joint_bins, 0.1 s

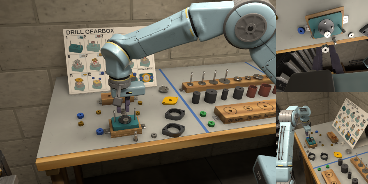R joints 3 41 -7 75 -16 75 35, 658 -68 111, 0 0 -100, -92 -40 0, 16. Torso joints 471. Base. Camera 505 486 506, 15 -85 -50, -98 -18 1

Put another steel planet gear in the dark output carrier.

132 133 128 126 130 125 126 0 128 128 128 128
